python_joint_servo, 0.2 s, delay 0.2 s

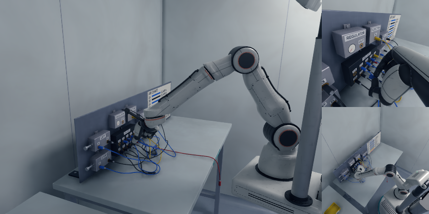R joints -39 26 104 -86 63 136, 679 265 979, 48 13 -87, 49 -86 14, 0, tips 24 52 154, 26 78 157, 10 64 89, -14 61 79, -31 59 72. Torso joints 517. Base. Camera -176 1068 1471, 62 -74 -26, -76 -64 1
arm.servo_j([-0.679, 0.450, 1.813, -1.494, 1.092, 2.375])
arm.gripper.move(0.000)
arm.move_thumb(0.024, 0.052, 0.154)
arm.move_index(0.026, 0.078, 0.157)
arm.move_middle(0.010, 0.064, 0.089)
arm.move_ring(-0.014, 0.061, 0.079)
arm.move_little(-0.031, 0.059, 0.072)
torso.move(0.517)
base.move(0.000, 0.000, 0.000)

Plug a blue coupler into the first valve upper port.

arm.servo_j([-0.708, 0.648, 1.587, -1.485, 1.334, 2.369])
arm.move_thumb(0.028, 0.069, 0.145)
arm.move_index(0.029, 0.062, 0.147)
arm.move_ring(-0.014, 0.062, 0.079)
arm.move_little(-0.031, 0.060, 0.072)
